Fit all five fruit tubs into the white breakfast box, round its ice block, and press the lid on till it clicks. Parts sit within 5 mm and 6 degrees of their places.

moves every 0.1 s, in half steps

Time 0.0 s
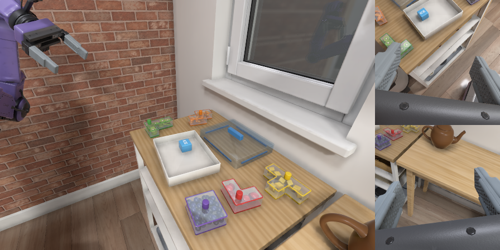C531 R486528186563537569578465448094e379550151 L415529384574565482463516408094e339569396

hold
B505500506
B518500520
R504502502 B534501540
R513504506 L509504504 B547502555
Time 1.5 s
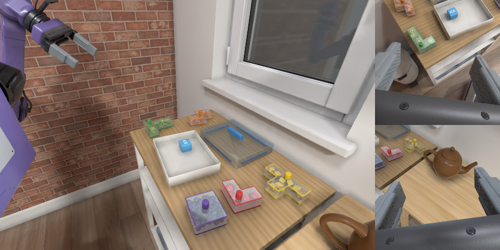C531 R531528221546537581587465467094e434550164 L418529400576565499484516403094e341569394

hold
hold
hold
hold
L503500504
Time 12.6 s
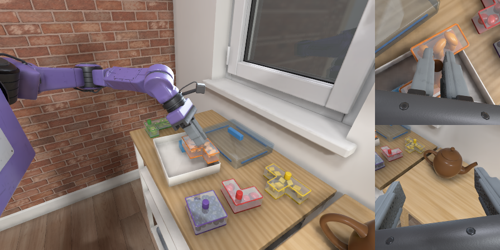C531 R530528221546537581587465467094e434550164 L509585364556581483470500405015e406548417

L500534500
L501534503
L501534503
L502528501
L500520500e497516496
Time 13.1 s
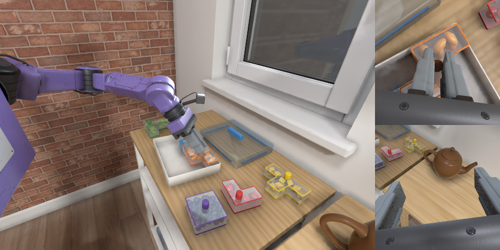C531 R531528221546537581587465467094e434550164 L509593365556581483470500405015e406551417

L500510500e499512497
hold
hold
hold
L500502500500500500512
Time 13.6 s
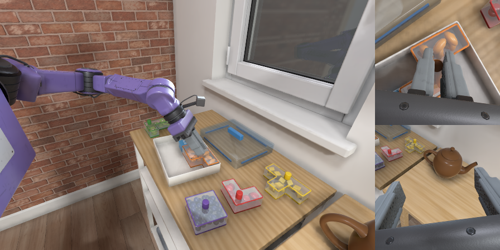C531 R531528221546537581587465467094e434550164 L509594365556581483470500405015e406552417

hold
hold
hold
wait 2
L500478500
L501456498500498500515
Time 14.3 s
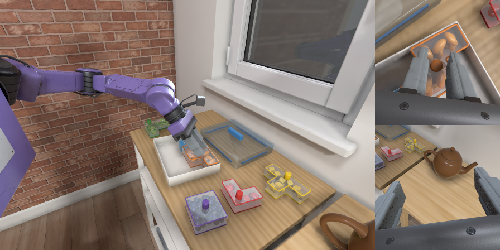C531 R531528221546537581587465467094e434550164 L509592365556581483470500405027e406552417

L507440490500492500500
L513444478500482500500
L523458462500472500500
L531472451500464500500
L535484442500460500500
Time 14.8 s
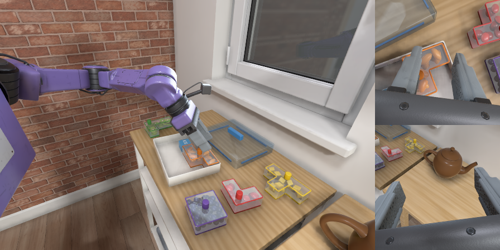C531 R531528221546537581587465467094e434550164 L513582358558581493488500401042e414549414

L538492436500458500500
L540496433500456500500e592500440
L538498432499456502500e592498431
L538500432499458502500
L538502432500458500500
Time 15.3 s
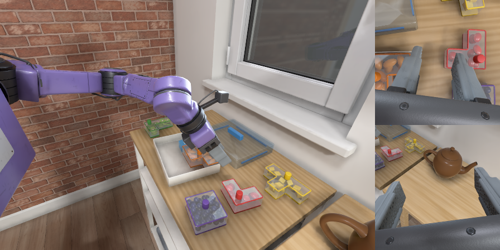C531 R531528221546537581587465467094e434550164 L522582343556582512522500402042e434548401

L538504432500458500500
L537506433500458500500
L533510438500458500500
L528512447500460500500
L520514459500466500500
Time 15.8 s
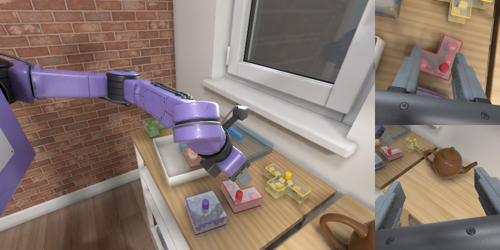C531 R531528221546537581587465467094e434550164 L530584329549582530552500415042e450545380

L514514471500474500500
L507510486
L503506495500494500500
hold
hold
hold
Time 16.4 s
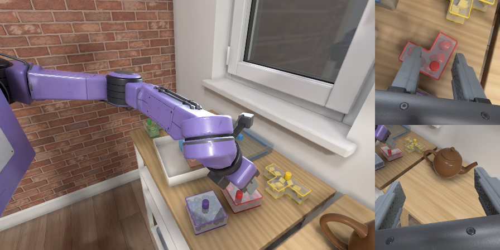C531 R531528221546537581587465467094e434550164 L531586326546582534560500420042e453544373

L500518500
L502536501
L502548501
L500544500
L500534500
